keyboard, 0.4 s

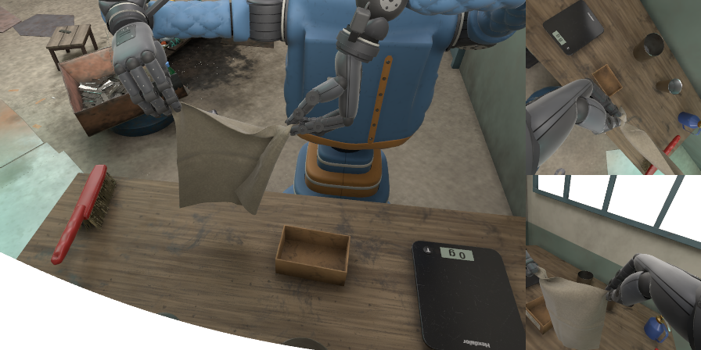R -160 344 510, 38 86 -33, 2 -36 -93, 0, tips 16 42 124, 24 52 125, 6 49 125, -13 48 121. L 41 385 497, -86 50 -4, -49 -80 34, 0, tips 16 -40 124, 24 -52 125, 6 -47 124, -13 -48 121. Camera 1478, -3 71 71, 100 4 0

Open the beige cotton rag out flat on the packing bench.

R> d14 r26 s20 k2 q4 j11 L> a37 f66 w8 k8 e6 j3
